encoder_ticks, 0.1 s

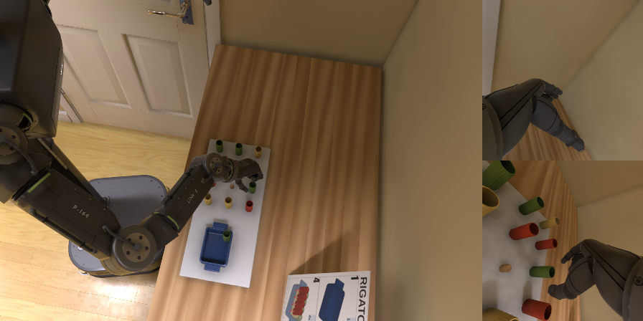R joints 50 37 -84 91 11 -48 31, 570 -142 81, 33 -34 -88, 75 66 3, 30, tips 12 10 104, 13 69 106, 6 37 62, -8 34 56, -18 33 50. L joints 138 50 -120 139 -133 75 6, 506 137 530, 74 -57 -34, -54 -82 19, 81, tips 13 10 103, 18 -89 104, 3 -89 105, -11 -90 102, -24 -88 86. Torso joints 926. Camera 476 -567 1165, 6 42 -91, 100 -9 2
2621,2470,1095,3082,2178,1506,2396,30,12,10,104,13,69,106,6,37,62,-8,34,56,-18,33,50,3624,2620,685,3625,538,2898,2114,81,13,10,103,18,-89,104,3,-89,105,-11,-90,102,-24,-88,86,926

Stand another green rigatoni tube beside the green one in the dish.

2619,2465,1096,3075,2174,1512,2396,30,12,10,104,13,69,106,6,37,62,-8,34,55,-18,33,50,3624,2621,685,3626,538,2897,2113,81,13,10,103,18,-89,104,3,-89,105,-11,-90,102,-24,-88,86,926
